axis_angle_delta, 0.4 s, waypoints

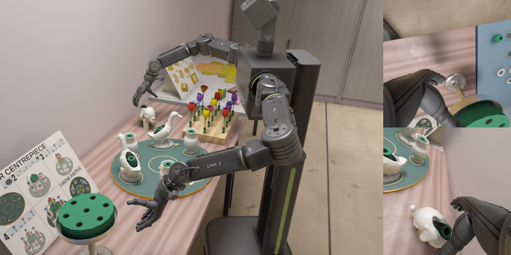R 546 -409 103, -18 -11 -98, 85 49 -21, 81, tips 12 -23 96, 17 101 97, 3 102 98, -11 102 95, -24 96 79. L 530 511 140, 96 17 -21, 20 4 98, 81, tips 13 16 100, 17 -94 102, 3 -96 102, -10 -96 98, -23 -93 82. Base. Camera 423 1286 864, -7 -88 -48, -100 6 3

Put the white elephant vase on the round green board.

right position: -0.2 0.0 -5.6; rotation: -0.58 0.49 0.65 0.4; thumb: 0.0 0.3 0.2; index: 0.0 -0.7 0.5; middle: 0.0 -0.8 0.5; ring: 0.0 -0.7 0.5; little: 0.0 -1.2 0.8
left position: 0.0 0.0 0.0; thumb: 0.0 0.0 0.0; index: 0.0 -0.2 -0.2; middle: 0.0 0.0 0.0; little: -0.1 -0.1 -0.1
